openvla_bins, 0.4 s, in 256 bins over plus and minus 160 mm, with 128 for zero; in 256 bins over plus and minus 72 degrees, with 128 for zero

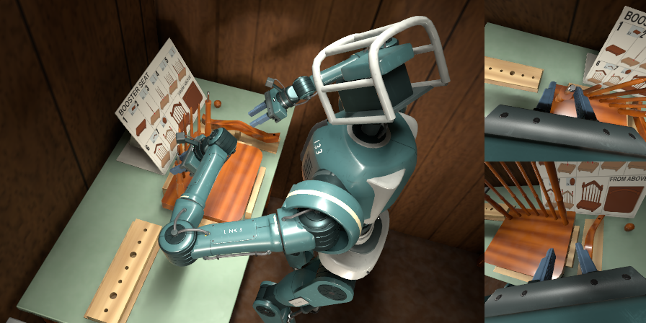R 38 -150 1540, -78 44 44, -10 -79 60, 40. L -191 10 1306, -67 30 68, 28 -75 60, 36. Base. Camera 1302, 7 -61 -79

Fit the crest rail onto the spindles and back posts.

113 123 140 125 141 123 111 137 116 109 128 128 128 106 128 128 128
